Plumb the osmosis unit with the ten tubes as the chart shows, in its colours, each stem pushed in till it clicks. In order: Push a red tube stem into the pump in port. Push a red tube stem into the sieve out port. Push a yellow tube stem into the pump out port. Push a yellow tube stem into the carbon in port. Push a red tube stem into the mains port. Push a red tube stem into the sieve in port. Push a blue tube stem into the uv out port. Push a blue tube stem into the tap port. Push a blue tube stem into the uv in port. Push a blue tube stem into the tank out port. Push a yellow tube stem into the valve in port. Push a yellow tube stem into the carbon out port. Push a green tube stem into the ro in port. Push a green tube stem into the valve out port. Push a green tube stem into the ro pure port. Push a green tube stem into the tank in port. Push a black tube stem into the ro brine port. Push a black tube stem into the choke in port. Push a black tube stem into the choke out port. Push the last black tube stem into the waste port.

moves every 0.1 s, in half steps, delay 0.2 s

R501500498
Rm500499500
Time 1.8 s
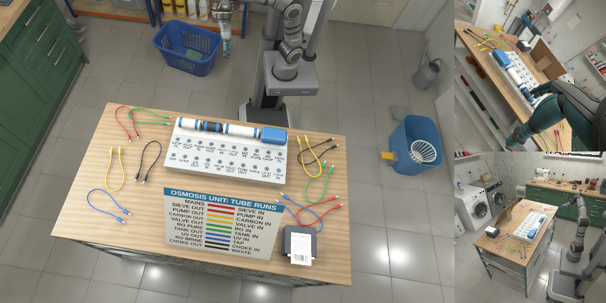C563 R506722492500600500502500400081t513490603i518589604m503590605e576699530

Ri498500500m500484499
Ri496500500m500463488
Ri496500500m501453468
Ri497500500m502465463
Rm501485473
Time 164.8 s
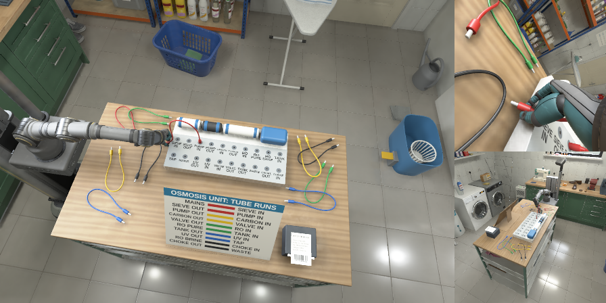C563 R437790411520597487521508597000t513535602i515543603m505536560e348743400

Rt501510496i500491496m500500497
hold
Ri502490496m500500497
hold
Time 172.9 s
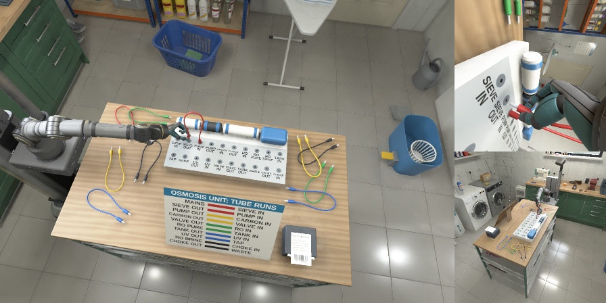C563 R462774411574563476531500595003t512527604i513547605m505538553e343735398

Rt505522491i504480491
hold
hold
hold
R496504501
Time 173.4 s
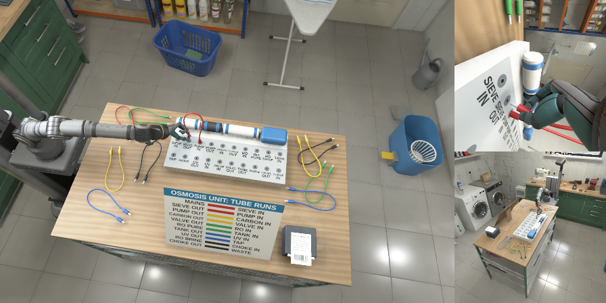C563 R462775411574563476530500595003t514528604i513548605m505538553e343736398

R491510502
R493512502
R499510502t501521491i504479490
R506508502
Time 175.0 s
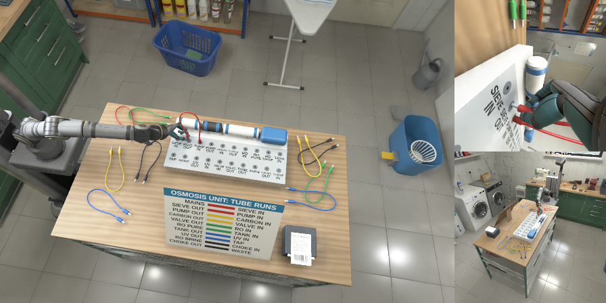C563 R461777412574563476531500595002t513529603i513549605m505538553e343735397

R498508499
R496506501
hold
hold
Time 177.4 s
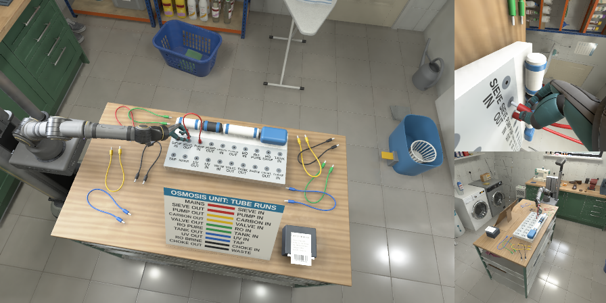C563 R462777411574563477530500595002t514528604i514549605m505538553e343736397

R499504502
R495502505
R486500504
R485502502
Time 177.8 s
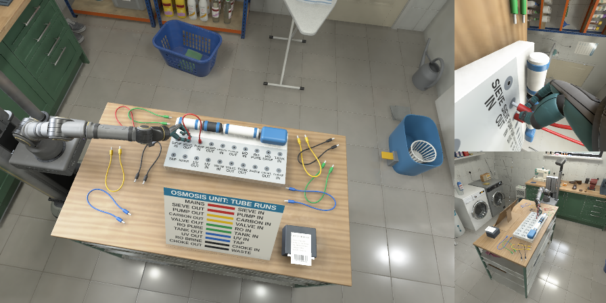C563 R462778412574563476531500595002t514528604i514548605m505538553e344736397

R492500498
R502500494
R508502494
R509502496
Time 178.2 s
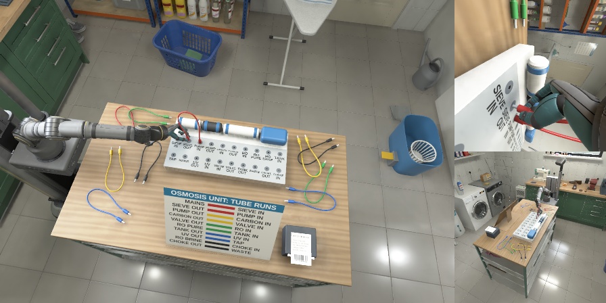C563 R461778412574563476531500595002t514528604i513548605m505538553e343735396

R504502499
R498502501
hold
hold
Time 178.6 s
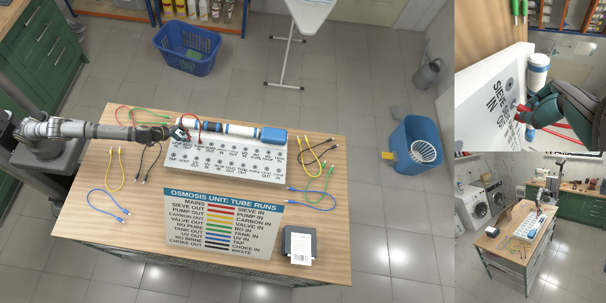C563 R462778412574563476530500595002t514528604i513548605m505538553e343736397

R498500499
hold
hold
hold
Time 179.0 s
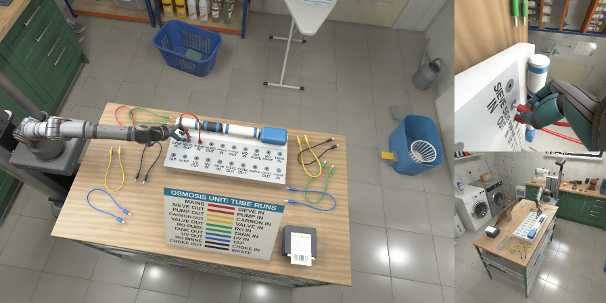C563 R461778412574563476531500595002t513528604i513548605m505538553e343736397

R501502498503500511500t503524490i505473486
R502502501507500521500t504525489i506472485
R502506501
R500510500503500511500
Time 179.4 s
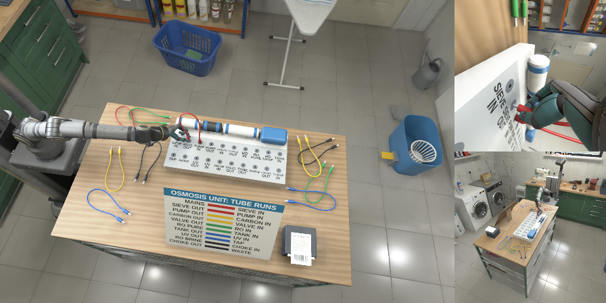C563 R461778412572565477530500595002t513528604i513548605m505538553e344737398

R499514498t504526488
R499518498
R499516498
R499520498
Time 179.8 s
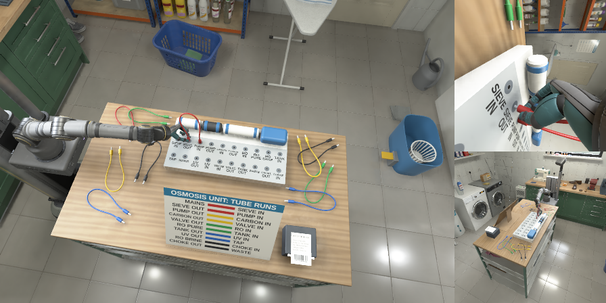C563 R461779412568570478530500595002t513528604i513548605m505538553e346739399

R499524498
R499526496
R499528496
R502528494
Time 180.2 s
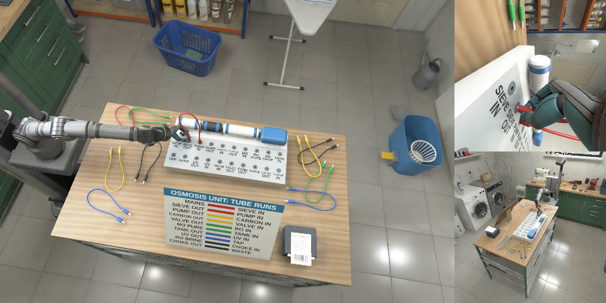C563 R461781412568570478531500595002t511529603i513549605m505538553e346739399

hold
Rt506525488
R501516496
R501510496
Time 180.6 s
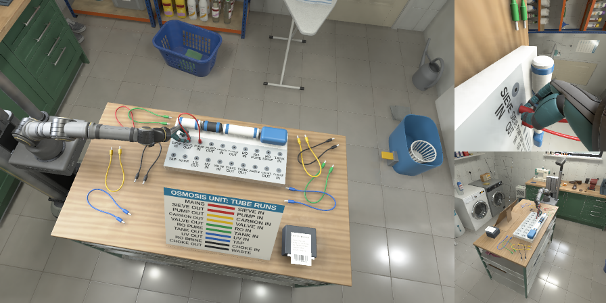C563 R461782412569570479531499595002t509529603i513549606m505538553e346739398

R501508496
hold
hold
Rt503513496i503485494
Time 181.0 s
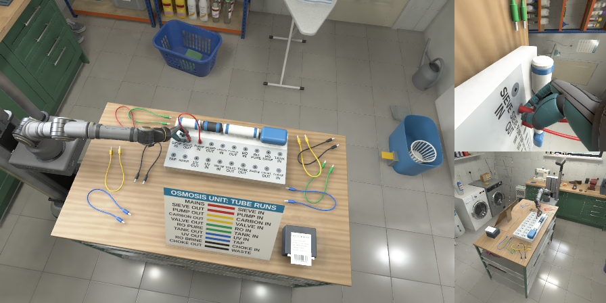C563 R461782412568570479530500595002t510529603i513549606m505538553e346739399

Rt499500500i500499500
Rt500499500i500501500
Rt500498500i499501500
Rt501498500i500501500
Rt501497500i500502500
R501502498t502492501i500509499m500498503
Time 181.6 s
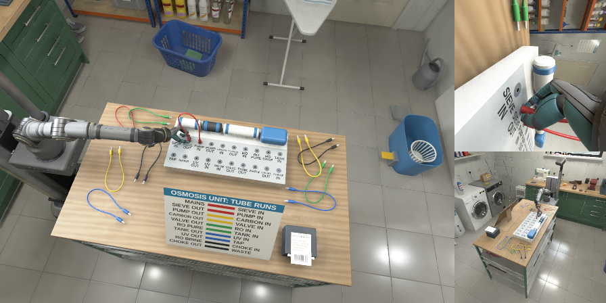C563 R461783412568571479530500595005t509527603i513552606m505538553e346739398

Rt502493501i500511499m500499503
Rt502495501i500511499m500499506
Ri500508499m500500505
Rt501499500m500500505
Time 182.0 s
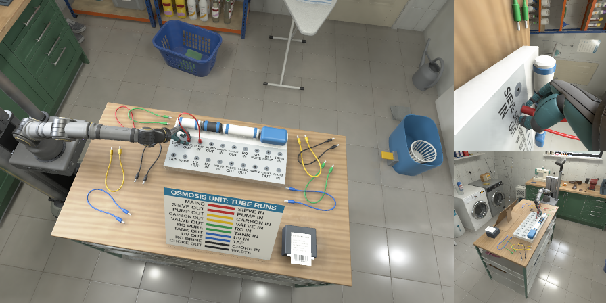C563 R461783412567571478530500595015t511520604i513559605m505537556e346740398

Rt501499500m500500504
R496494499t502505499i501496500m500500502
R491482502t502512497i501488499m500500498
R484464499t502513497i501487499
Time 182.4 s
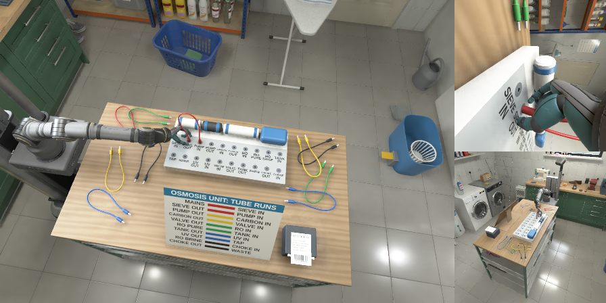C563 R461783412567571478530500595019t512519604i513565604m505536562e346739398

R479448494t501511497i501488498m500500497
R472428488502500501500t499490503i499505502m500500502
R465404486t499487503m500500502
R457384490507500504500
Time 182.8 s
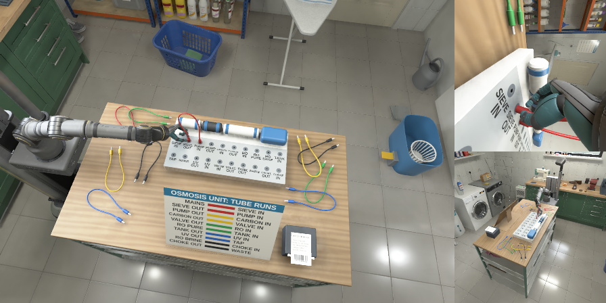C563 R458777411568571478531500595000t514532601i514551603m506536559e342734398

R454376495514502508500m500500502
R452378499523504515500
R449380498528506518500
R437390495533506524500
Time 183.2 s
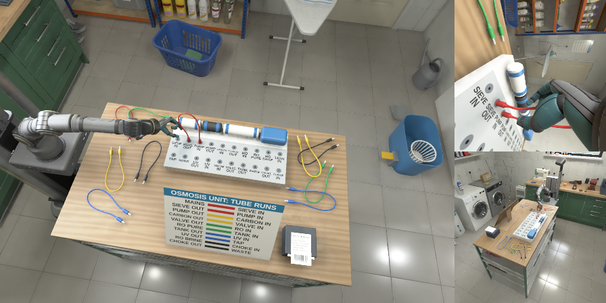C563 R451757410565574482531496595017t513519604i513560606m506536562e336726398

R418406487538508527500
R403436477543508531500
R389470464546510534500
R387502458547510538500
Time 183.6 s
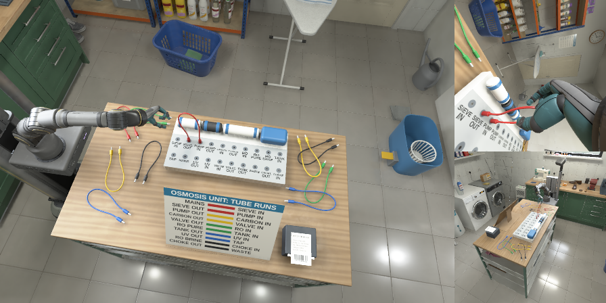C563 R439739409554584495537482591017t513519604i513560606m506536563e330720397

R390526456548512543500
R400542457547512547500e451476490
R408550457547514549500e465486490
R416554458544514550500
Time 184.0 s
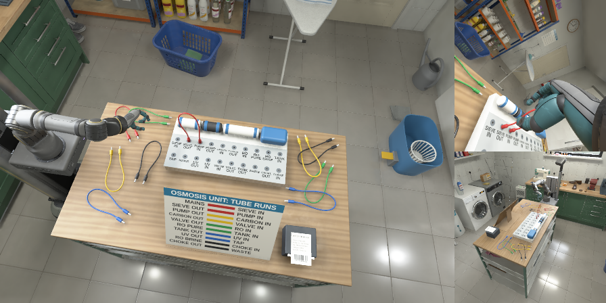C563 R419739403534593517549467581017t513519604i513560606m506536563e317713394

R420554459542516551500
R426554460540516551500
R430554461537518552500
R434556462537520554500
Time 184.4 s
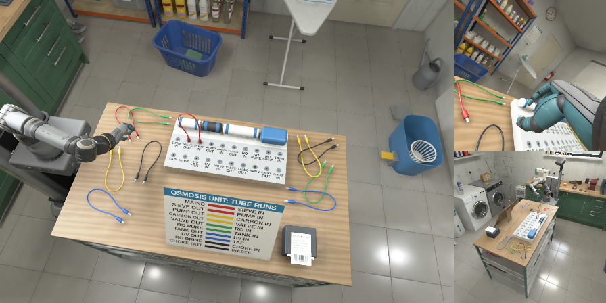C563 R403748397509591540566465566017t513519604i513560606m506536563e313712392

R438556464535524554500
R447560466533526553500
R459566468529528552500
R472576473529528550500
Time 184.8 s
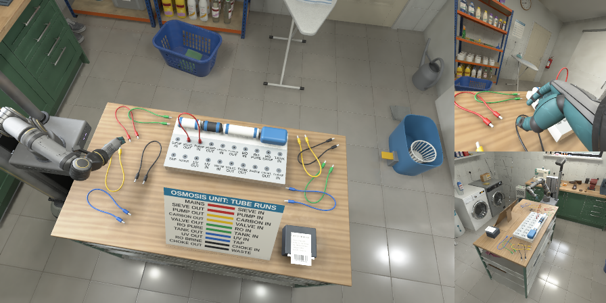C563 R391758391488580559584476549017t513519604i513560606m506536563e312713389

R483582481528530547500
R491586493523524536500
R494586507512514522500
R496578515
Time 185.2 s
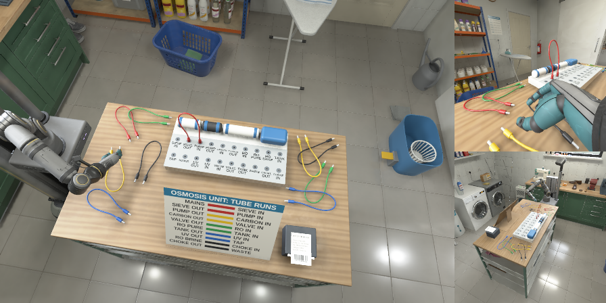C563 R385770387478562576595496531017t513519604i513560606m506536563e314716384

R496564515
R497542512
R498522506
hold
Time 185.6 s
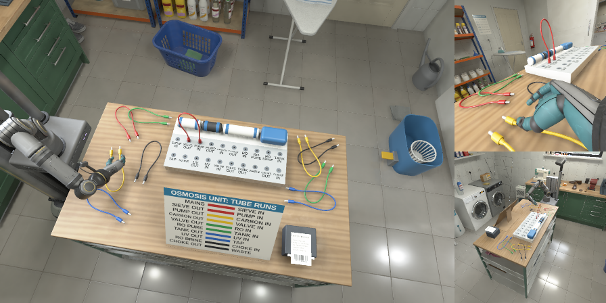C563 R384783389477557579596501527017t513519604i513560606m506536563e316718382

hold
hold
R491510524504518499500
R481522546507530498500
R478534556507530498500
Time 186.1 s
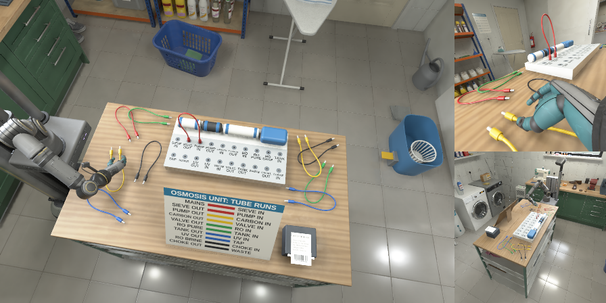C563 R384785390477558578596501527017t513519604i513560606m506536563e316718382

R484536548
R496532530
R499526518
R500520508
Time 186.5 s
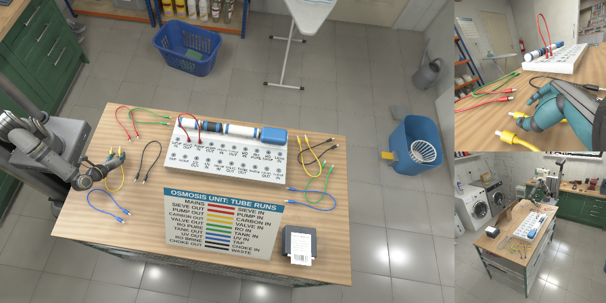C563 R381791399490555583599499512017t513519604i513560606m506536563e312715386

R499516504
hold
R500506500
hold
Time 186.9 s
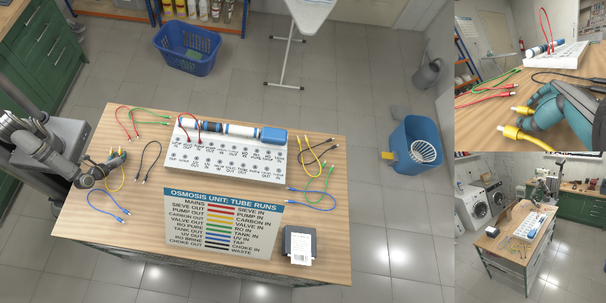C563 R381794400490555583599499512017t514519604i513560606m506536563e313715385

hold
R502504501499500502500t498500500
Rt498505500i499494500
hold
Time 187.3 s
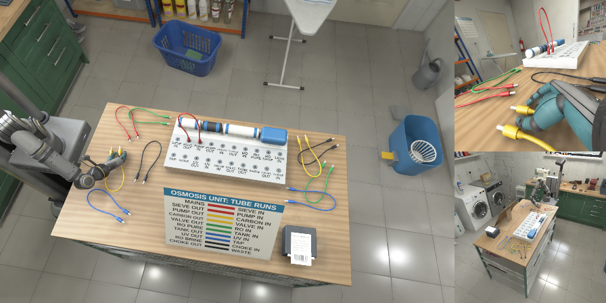C563 R381794400490555583599499513017t514519604i513560606m506536563e313716385

Ri500494500
Rt499505500i500492499
Ri500491499
Rt499504500i500492499
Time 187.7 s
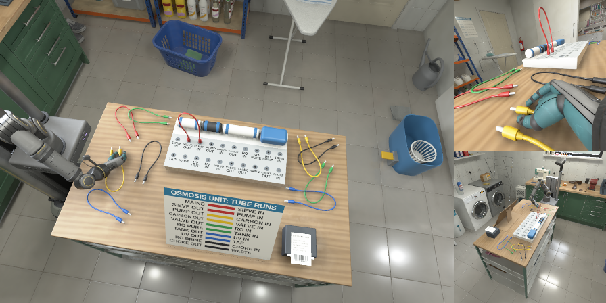C563 R382794400490555583599499512012t514523605i513558606m506536563e313716385

Rt499505500i500493500
Rt498505500i500493500
Rt498505499i500492499
Rt499507498i501490497m500500499
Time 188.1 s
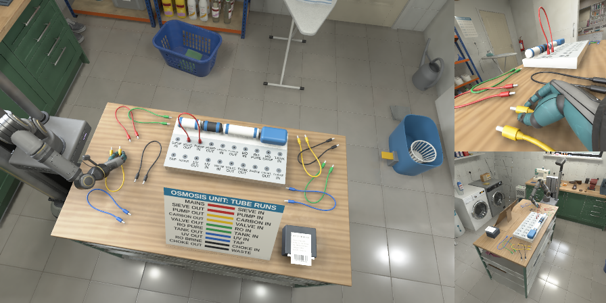C563 R382794400490555583599499512005t514526605i514551607m506536563e313716385

Rt500517495i503481493m500500498
Rt501524490i504474488m500500497
Rt501526489i503473487m500500497
Rm500500497
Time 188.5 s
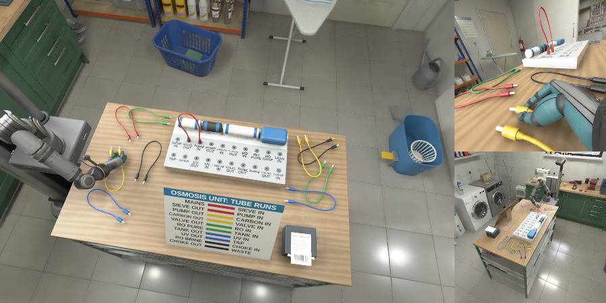C563 R381794400490555583599500512002t515528605i517548607m506536561e313716385

Rm500500497
hold
Rm500500497
hold
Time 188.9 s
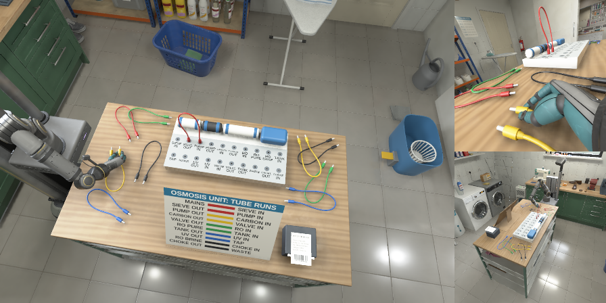C563 R381794400490555583599499513001t514528605i514548606m506537557e313716385

R500492500
R500470500m500500498
R500436500
R500404500t501518493i504480491m500501498
R500382500t501516494i503482493
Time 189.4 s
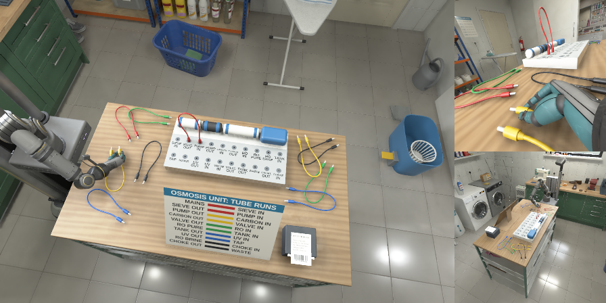C563 R381791400490555583599500512002t514528605i513548606m506537554e311714387

R502372499t501518493i503480491
R509368496504504501500t502522492i504479491
R520370495507512504500t503524491i503476489
R531374492513522506500t505526489i502475487
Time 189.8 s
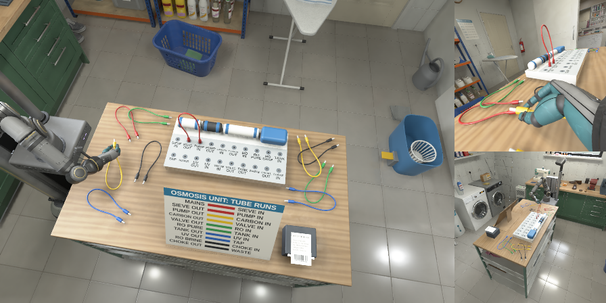C563 R381771400490556583599500512002t512528605i516548606m506538553e305708397

R540376493518532509500
R544378490520540510500i505475488
R546378490521546508500
R546380490517550507500
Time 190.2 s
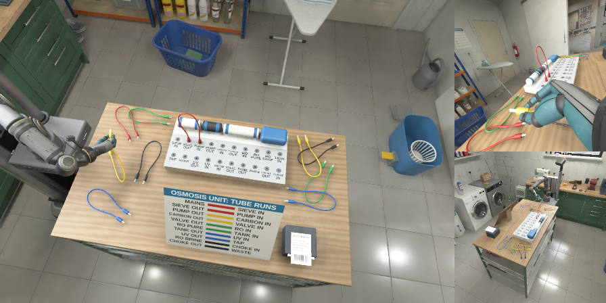C563 R387748399500549587600504498002t511528605i514547606m506538553e300706403

R548380491515552504500
R549378489512554503500
R548378486508554500500
R546378484504556499500t506526489
